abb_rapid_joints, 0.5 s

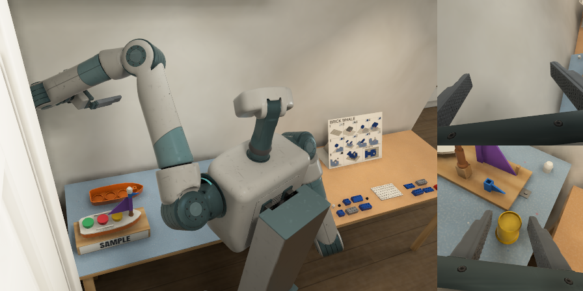R joints -34 7 40 121 -125 56 -40, 337 -484 53, 75 4 -66, 5 -100 0, 58. L joints 135 -13 137 98 101 110 -156, 668 159 640, 31 -91 -28, -90 -18 -41, 128. Torso joints 864. Camera -400 642 1317, 54 -56 -63, -65 -75 11
T_ROB_R: MoveAbsJ [-34.1,7.3,40.4,120.9,-124.6,56.1,-40.0], vmax, fine, tool0;
T_ROB_R: g_MoveTo 58.0;
T_ROB_L: MoveAbsJ [134.8,-12.9,136.5,98.0,101.1,109.8,-156.1], vmax, fine, tool0;
T_ROB_L: g_MoveTo 128.0;
Set_torso [863.8];

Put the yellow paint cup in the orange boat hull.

T_ROB_R: MoveAbsJ [-33.8,7.2,40.1,120.5,-125.0,55.9,-40.0], vmax, fine, tool0;
T_ROB_R: g_MoveTo 25.0;
